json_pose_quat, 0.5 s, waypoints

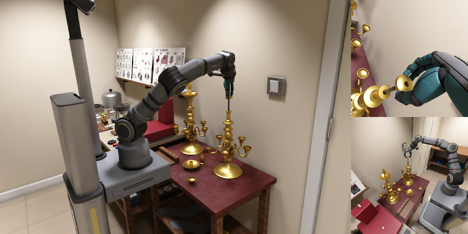R 574 -36 430, 0 -1 -100, 86 51 0, 30, tips 12 18 104, 20 60 105, 5 61 105. Base. Camera -271 -860 704, 51 80 -31, 83 -55 -6
{"arm": {"position": [0.574, -0.036, 0.430], "rotation": [0.000, 0.497, 0.868, -0.003], "gripper": 0.030, "thumb": [0.012, 0.018, 0.104], "index": [0.020, 0.060, 0.105], "middle": [0.005, 0.061, 0.105]}, "base": [0.000, 0.000, 0.000]}

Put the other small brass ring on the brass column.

{"arm": {"position": [0.575, -0.036, 0.419], "gripper": 0.015, "thumb": [0.013, 0.028, 0.102], "index": [0.020, 0.056, 0.104], "middle": [0.005, 0.056, 0.103]}}
